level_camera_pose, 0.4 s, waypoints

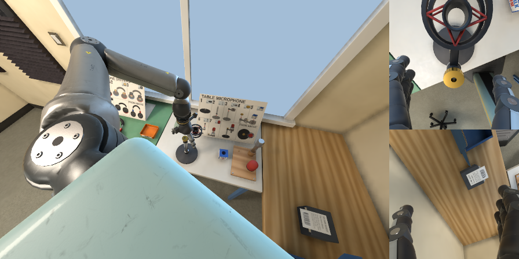R 639 346 -126, 0 100 0, -79 0 62, 126, tips 0 -75 145, 23 74 147, 0 74 147, -23 74 147. L -54 612 372, 0 100 -1, 70 0 -72, 124, tips 0 72 146, 23 -74 147, 0 -69 148, -23 -74 147. Base. Head 38 55. Camera 819, 0 82 57, 100 0 0
R660586219500600500421500562126t500500500i500500500m500500500r500500500 L486653343500600499570500428124t500500500i500500500m500500500r500500500 B500500500 E500500

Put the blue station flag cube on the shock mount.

R660586218 L488647343500600499570500428112t500493498i500510500m500508498r500510500 E499500
